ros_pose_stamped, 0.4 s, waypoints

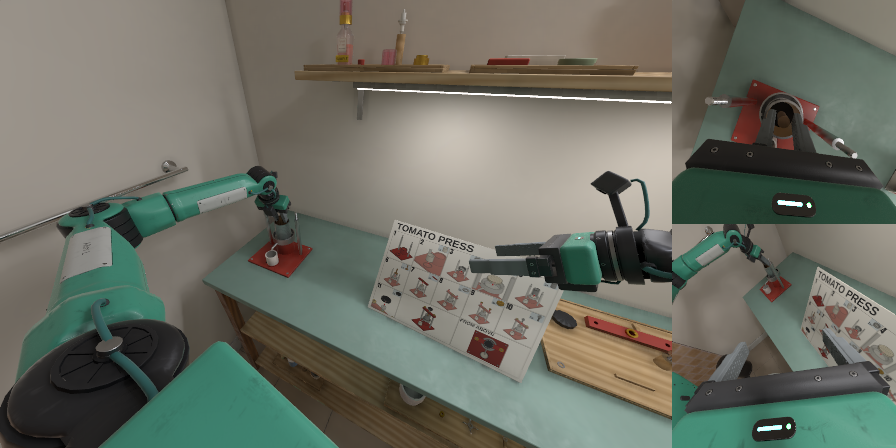R 510 -16 385, 13 81 -58, 91 -33 -25, 110. L 603 630 168, 35 13 -93, 35 -94 0, 25. Base. Camera 128 51 657, 67 45 -58, 56 -83 0
right_pose: {position: {x: 0.5099, y: -0.0158, z: 0.3847}, orientation: {x: -0.757, y: -0.464, z: -0.300, w: 0.349}}
right_gripper: {position: 0.1100}
left_pose: {position: {x: 0.6029, y: 0.6300, z: 0.1677}, orientation: {x: -0.967, y: -0.172, z: -0.186, w: 0.035}}
left_gripper: {position: 0.0246}
base: {forward: 0.0000, left: 0.0000, turn_left: 0.000}

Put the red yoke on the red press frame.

right_pose: {position: {x: 0.5100, y: -0.0157, z: 0.3847}, orientation: {x: -0.757, y: -0.464, z: -0.300, w: 0.349}}
left_pose: {position: {x: 0.5949, y: 0.6137, z: 0.2705}, orientation: {x: -0.947, y: -0.252, z: -0.194, w: 0.039}}
base: {forward: 0.0000, left: 0.0001, turn_left: 0.000}
